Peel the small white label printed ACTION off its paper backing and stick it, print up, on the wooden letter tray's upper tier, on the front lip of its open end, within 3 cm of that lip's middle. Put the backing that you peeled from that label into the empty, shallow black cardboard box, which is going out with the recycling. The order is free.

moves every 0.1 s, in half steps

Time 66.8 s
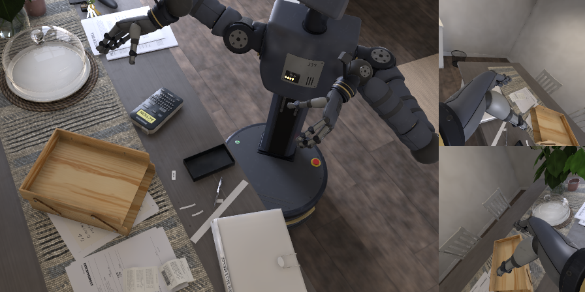C555 R444745488460551424418518555096t515488623i521606624m504606625r487607622l472604602e467747582 L567754442410542489488500599096t515512623i521394624m504394625r487393622l472396602e667778442

hold
R500496500 L500496500
R500488500e500488500 L500488500e500488500
R500476500e500476500 L500476500e500476500
R502464501e500466500 L502464501e500464500
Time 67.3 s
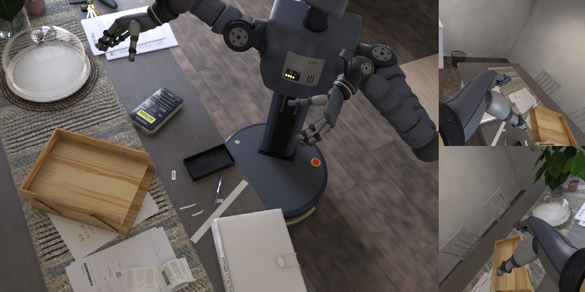C555 R444742488460551424418518555096t515488623i521606624m504606625r487607622l472604602e467745582 L567752442410542489488500599096t515512623i521394624m504394625r487393622l472396602e667776441

R502456501e502458501 L502456501e498458499
R500450500e504450500 L500448500e498452499
R500452500e502454501 L500454500e498454499
R500458500e500460500 L500460500e500458500
R500464500e498464499 L500464500e500464500
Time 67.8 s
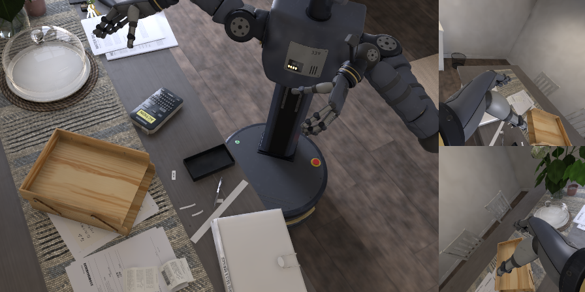C555 R444729488460551424418518555096t515488623i521606624m504606625r487607622l472604602e467733582 L567739442410542489488500599096t515512623i521394624m504394625r487393622l472396602e667764441

R500462500e500462500 L500460500e500462500
R500462500e500462500 L500462500e500462500
R500458500e500460500 L502460501e500460500
R500460500e500460500 L502462501e500460500
R502460501e500460500 L500460500e500460500
